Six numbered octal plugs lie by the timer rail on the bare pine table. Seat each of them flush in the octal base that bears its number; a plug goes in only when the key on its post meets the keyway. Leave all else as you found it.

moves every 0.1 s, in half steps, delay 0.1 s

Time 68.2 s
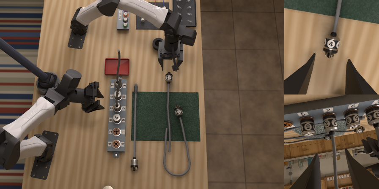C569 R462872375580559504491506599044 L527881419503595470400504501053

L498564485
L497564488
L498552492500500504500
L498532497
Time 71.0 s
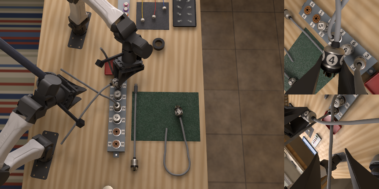C569 R443841376531576557458565436044 L467854393490580440457551575031

R483504535498466489500 L370458478465540536500
R501520530 L377444479463534544500
R507522519 L399452489470528545500
L423464498480522537500
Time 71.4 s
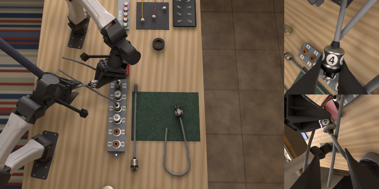C569 R442843381526575561471566431044 L447847389460560430460557572031

L453476502488514523500
hold
L486492504
hold
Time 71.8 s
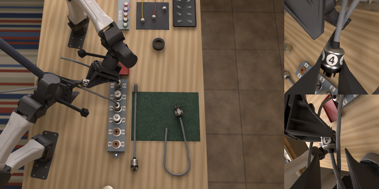C569 R442843382526575561471566431044 L442845389452553430459558571031

hold
hold
hold
hold
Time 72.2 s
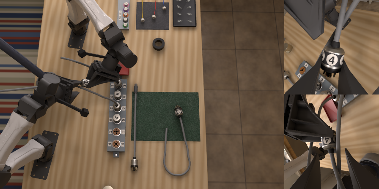C569 R442844382526575561471566431044 L442845389452553430459557571031

hold
hold
hold
hold
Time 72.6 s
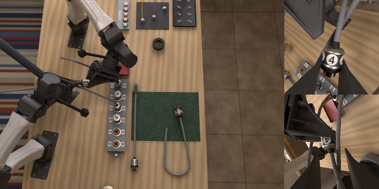C569 R442844382526575561471566431044 L442845389452553430459557571031

R508508509501500497500
R514516517
R519526526503502498500
R521530532
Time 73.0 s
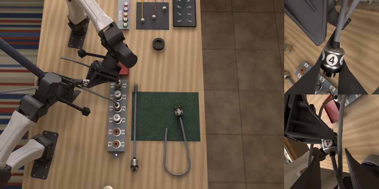C569 R444846385528574562471567432044 L442845389452553430459557571031

R519532528
R513528523
R508518514499500498500
R504510507
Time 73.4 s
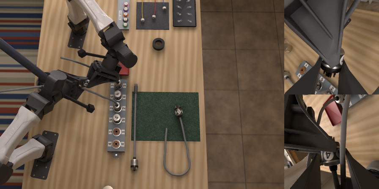C569 R447851389528573562471568433044 L442845389452553430459557571031

hold
R501504502498500501460
R501504502498500501460
R503502501499500498463
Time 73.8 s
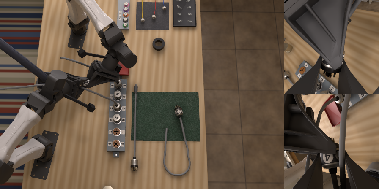C569 R447851389528574562471568432030 L442845389452553430459557571031

hold
hold
hold
hold
